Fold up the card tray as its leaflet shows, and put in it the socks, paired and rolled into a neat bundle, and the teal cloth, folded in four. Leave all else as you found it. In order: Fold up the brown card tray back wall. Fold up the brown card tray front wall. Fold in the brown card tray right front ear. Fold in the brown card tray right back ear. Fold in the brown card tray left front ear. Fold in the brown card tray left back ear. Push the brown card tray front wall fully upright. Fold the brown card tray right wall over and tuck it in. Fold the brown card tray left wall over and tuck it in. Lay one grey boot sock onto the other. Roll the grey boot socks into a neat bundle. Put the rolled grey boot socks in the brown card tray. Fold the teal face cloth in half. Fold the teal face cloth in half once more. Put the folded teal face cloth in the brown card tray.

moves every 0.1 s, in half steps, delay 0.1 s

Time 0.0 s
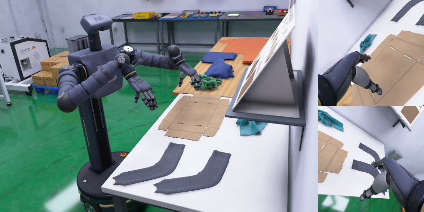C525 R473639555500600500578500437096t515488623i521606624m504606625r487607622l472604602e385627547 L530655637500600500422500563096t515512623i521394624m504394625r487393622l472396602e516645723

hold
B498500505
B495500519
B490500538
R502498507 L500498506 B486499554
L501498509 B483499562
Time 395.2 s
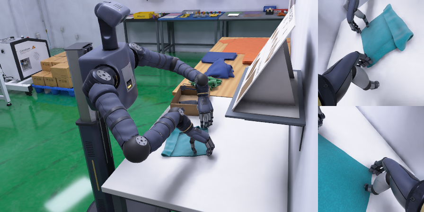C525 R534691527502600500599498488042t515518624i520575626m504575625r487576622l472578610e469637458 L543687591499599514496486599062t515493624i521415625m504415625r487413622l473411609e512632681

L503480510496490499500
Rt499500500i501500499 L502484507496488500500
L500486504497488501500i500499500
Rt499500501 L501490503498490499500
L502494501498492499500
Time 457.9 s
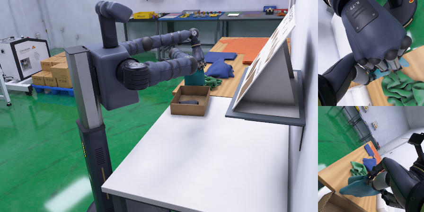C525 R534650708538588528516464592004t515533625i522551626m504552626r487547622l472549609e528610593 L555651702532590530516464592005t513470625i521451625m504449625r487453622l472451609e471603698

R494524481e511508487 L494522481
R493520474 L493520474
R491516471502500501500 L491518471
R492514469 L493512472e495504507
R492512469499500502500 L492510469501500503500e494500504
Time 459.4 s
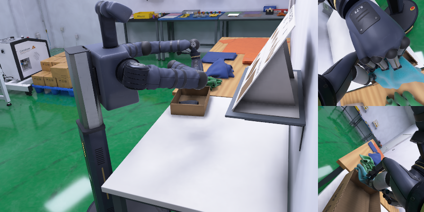C525 R528662687531591528519465592004t514532625i522551626m504552626r487547621l472549609e537622576 L549662681524592530520465592005t514470625i521451625m504449625r487453622l472451609e469609699

R497512486499500504500 L496512488
L498506495499500502500
R499502497
hold
hold
hold
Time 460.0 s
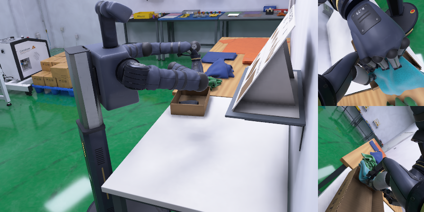C525 R527665684529592527520466592004t514532625i522551626m504552626r487547621l472549609e538624573 L548664679522593529521467592005t514470625i521451625m504449626r487453622l472451609e470610698

hold
R499502497499502502500 L500504496499500502500
R498508493499502504500 L498508493
R498514489498500506500 L498514489500500506500
R499518487497500508500 L497518486499502508500
R497520486497500508500 L497520484497502508500
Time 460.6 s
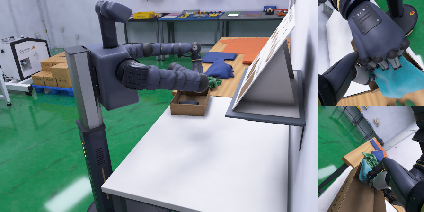C525 R527667683526593526522468592004t514532625i522551626m504552626r487547621l472549609e538625572 L548667677519594528522468592005t514470625i521451625m504449626r487453622l472451609e471611697

R496520488497500508500 L496522488498500506500
R496520488497500508500 L496522488497500508500
R498522489497500508500e503504491 L498522489495500507500
R498522489497500508500e503502492 L500520489495500507500
R500522489495502507500 L498520489495500507500
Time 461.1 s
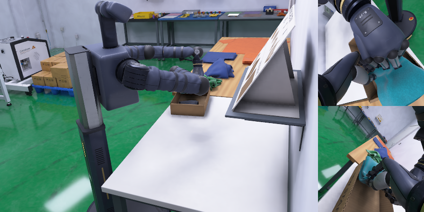C525 R526673679520595524524472593004t514532625i522551626m504552626r487547621l472549609e539627569 L547673673513596525524472593005t514470625i521451625m504449626r487453622l472451609e473614694

R497522490495502507500 L497522490495502507500
R497522490495500507500 L497524490495502507500
R497522490495500507500 L498522489495500507500
R498522489493500506500 L498522489495500507500
R498522489493500506500 L497522490493500506500
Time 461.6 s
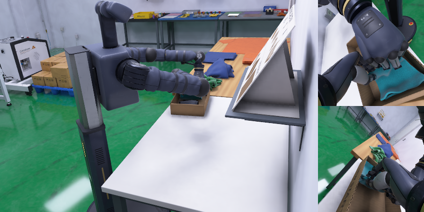C525 R525679677514597520526477594004t514532625i522551626m504552626r487547621l472549609e538629568 L546679670507598521526478594005t514470625i521451625m504448626r487453622l472451609e476618690

R498522489493500506500 L498522489493500506500
R496522488492500505500 L498520489494500504500
R497518486492500504500 L497518486492500504500
R495514483492500504500 L495514483492500504500
R494512481492500504500 L494510481493500502500
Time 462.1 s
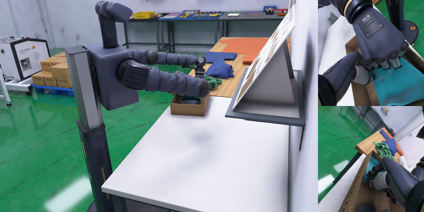C525 R524685672509599512527486595004t514532625i522551626m504552626r487547621l472549609e539630567 L545685666502599514527486595005t514469625i521450625m504448626r487453622l472451609e478622686

R495508483493500502500 L495508483494500500500
R497506486496500500500 L496506488496500500500
L496502492497500501500
hold
L500500500
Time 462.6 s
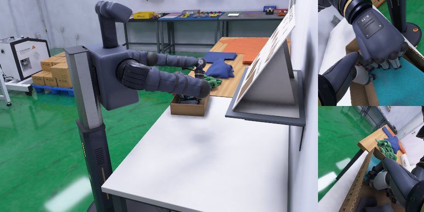C525 R523686670508599509527489596004t514532625i522551626m504551626r487547621l472549609e539630566 L544686663502599511527489596005t514469625i521450625m504448626r487453622l472451609e477623686

R498502499
hold
R499500497497502501500 L501498498497502501500
R500500496 L500498494495504502500
R500500494497504501500 L499496491493504502500
R501500492497506501500 L498494489493504502500
R501498492497506501500 L499494487490506503500
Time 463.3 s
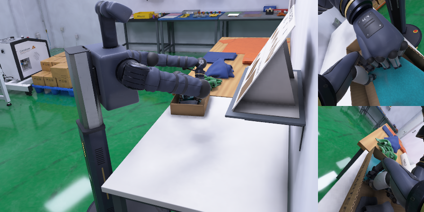C525 R523686668508599507530491595004t514532625i522551626m504551626r487547621l472549609e539630566 L544685662501600507530493595005t514469625i521450626m504448626r487453622l472451609e478624685

R501498492497506501500 L500494487490506503500
R500498494497506501500e503492503 L501494492493506502500
L500496494495504502500e507492494
R501500498498502499500 L500498496
hold
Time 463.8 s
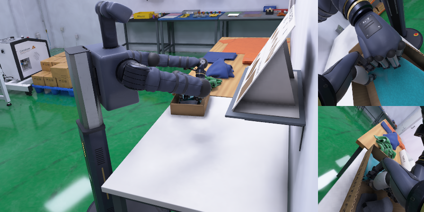C525 R523685667507600505534492594004t514532625i522551626m504551626r487547621l472549609e540629566 L544684659499600501534500594005t514469625i521450626m504448626r487453622l472451609e480623682

R500500500
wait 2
Rt502511497i499498499m500500499r500505501l499505501 Lt502489497i499503498m501501498r500495501l499495501
Rt501502499i499509501m500509500r499514502l499513501 Lt501497499i500492500m500492499r499486501l499489501
Rt501495499i499516500m500512499r499518501l500519500 Lt501503500i500487501m500488500r500484500l500485501
Rt502494499i500517500m500514499r501513500 Lt501505500i500485500m500488500r501490499l501486500
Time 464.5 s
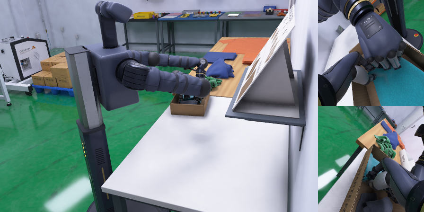C525 R523685667508600505534493594006t514532625i521551626m504555626r487552622l471555610e540629566 L544684659498600500534500594007t514468625i521447626m504445626r487447622l471446610e480623682

Rt501493500i500515498r501510499 Lt501506500i500488498r501492499l501492499
Rt500497500i500506499m500504501l501503500 Lt500502500i500495499l501495499
Rt500499500i500500499r500503500 Li500500499m500500499
Rt500501500i500498500
Ri500498500 Li500501500
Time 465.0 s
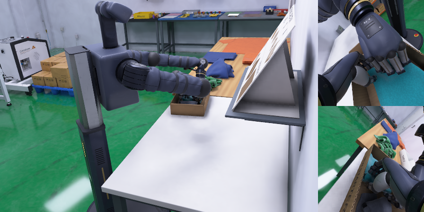C525 R523685667508600505534493594027t515526624i521568625m504567626r488568622l472570610e540629566 L544684659498600500534500594024t515473625i521433625m504434625r488433621l473431609e480623682

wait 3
R500492500 L500492500
R500482500 L500482500
R500472500 L500470500
R500466500 L500464500
R498462499 L500462500
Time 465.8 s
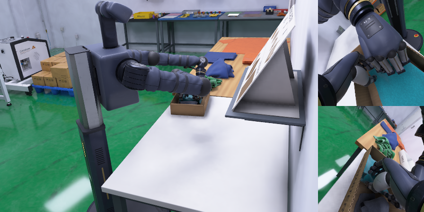C525 R523682667508600505534493594026t515526624i521567625m504567626r488568622l472570610e540627566 L544681659498600500534500594024t515473625i521433625m504434625r488433621l473431609e480621683

R496462499 L503462499
R496462500 L505462498
R495464502 L505462498501500498500
R493464502 L507464498504500495500
R491464501e505476504 L508464501505500491500
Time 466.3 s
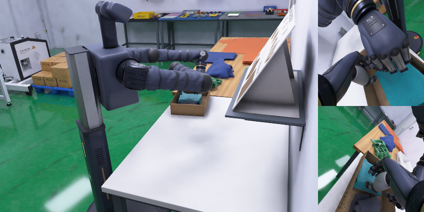C525 R522672667508600505534493594026t515526624i521567625m504567626r488568622l472570610e541622567 L545670659499600501534500594024t515473625i521433625m504434625r488433621l473431609e480617685

R490462498e505474504 L510464502504500489500
R489464496 L511464504504500489500
R487466495 L514466507505500491500
R487466495 L517466506505500491500
R487472495 L515474506503500492500
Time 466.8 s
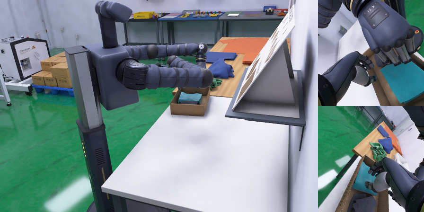C525 R519661666508600505534493594026t515526624i521567625m504567626r488568622l472570610e543616568 L549660660508599506534492594024t515473625i521433625m504434625r488433621l473431609e480611688

R491480497 L511482506502500494500
R494490498 L505490504
R498496499
hold
hold
R499496497t500492500i500508500m500508500r500508500l500508500 L501488515498494499500t500509500i500492501m500491501r500491500l500491500
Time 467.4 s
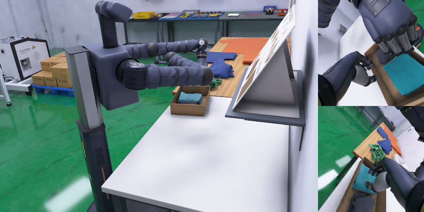C525 R518658666508600505534493594026t515526624i521567625m504567626r488568622l472570610e543615568 L551656661512599507533489594024t515473625i521433625m504434625r488433621l473431609e480610687

R498492493t500483500i500517500m500516500r500516500l500517500 L500472534496486500500t500517500i500483501m500483501r500484500l500484500
R498486489t500480500i500520500m500517500r500515501l500517500 L499458555490478503500t500521500i500479500m500483501r500485501l500480499e484476520
R495484485i500514500m500514500r500514500l501510499 L497450565486472503500m500486499r500486500
R495482485499500502500 L493450566487470501500m500492499r500491500
R497482486l500503499 L488460557489470502500
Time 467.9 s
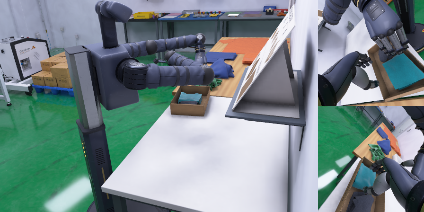C525 R517655664508600505534493594065t515507625i521587625m504586626r487585622l472588609e544614567 L551648671510600502519496598064t515493625i521413626m504415626r487415622l472410608e477606691

R497480484t500499500m500501499 L482470549490468503500
R495480483 L476476542492466504500
R495482483502502501500 L473480539495466502500
R497482484 L471482538497468503500
R497480484 L467484537497468503500e442498541
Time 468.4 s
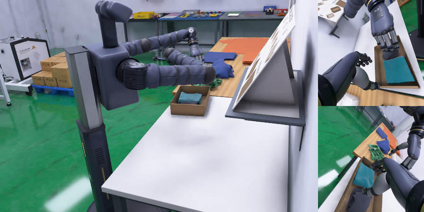C525 R516650659507600506535492593070t515504625i521589625m504589625r487590622l473591608e545611563 L545640686508600496485505599070t515496625i521411625m504411625r487410622l472409608e464605704

R497480484 L465486536494468504500e441498538
R497482484499500502500e506484489 L464488534494466504500e438500535
R497482484 L463490531495466502500
R499480485 L462492529497468503500
R497482484499500502500 L461494526497468503500
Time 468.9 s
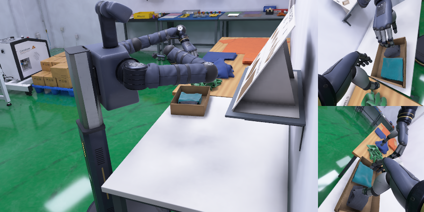C525 R515645655506600506535493593070t515504625i521589625m504589625r487590622l473591608e547608560 L535636695506600494456508589070t515496625i521411625m504411625r487410622l472409608e447606713

R499482485 L460492522496468500500
R499482485497500501500 L459494519496468499500
R499480485497500503500 L458496516496466499500
R499480485 L458498516497466497500
R502482484 L456496516497468497500
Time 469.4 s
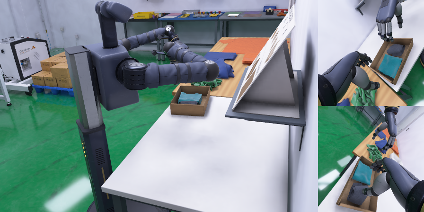C525 R515640651504600504535494593070t515504625i521589625m504589625r487590622l473591608e547606558 L525635700507599493433510573070t515496625i521411625m504411625r487410622l472409608e432606718

R502482484499500502500 L457496514497468497500
R502482484 L458498515497466497500
R502480484499500502500 L457500514497468497500
R502480484 L455498513498468495500
R501482485499500502500 L457498512498468495500
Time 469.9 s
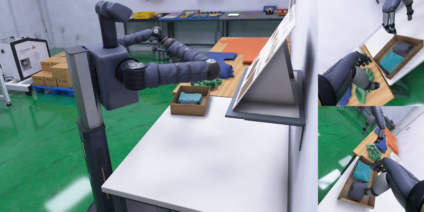C525 R515635646503600504536495593070t515504625i521589625m504589625r487590622l473591608e549603554 L513634704513599494413515547070t515496625i521411625m504411625r487410622l472409608e407605719

R500486487 L465500508497474497500
R502490490499500502500 L475500506498482499500
L488500504498490499500
R503498499
hold
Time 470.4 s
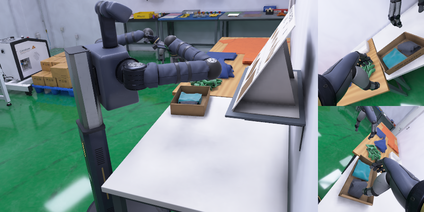C525 R515632644501600504535496593070t515504625i521589625m504589625r487590622l473591608e549602552 L506634706517598495406518530070t515496625i521411625m504411625r487410622l472409608e398603718

hold
hold
hold
hold
hold
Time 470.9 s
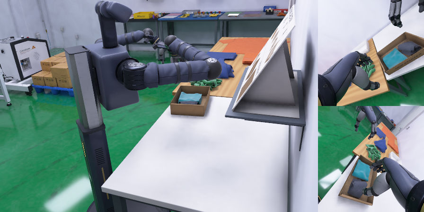C525 R516632644501600504536496593070t515504625i521589625m504589625r487590622l473591608e549602552 L506634706517598494406518530070t515496625i521411625m504411625r487410622l472409608e398603718

hold
hold
hold
hold
hold
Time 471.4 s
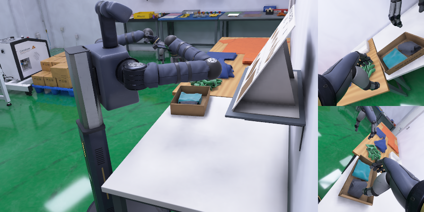C525 R516632644501600504536496593070t515504625i521589625m504589625r487590622l473591608e549602552 L506634706517598494406518530070t515496625i521411625m504411625r487410622l472409608e398603718

done
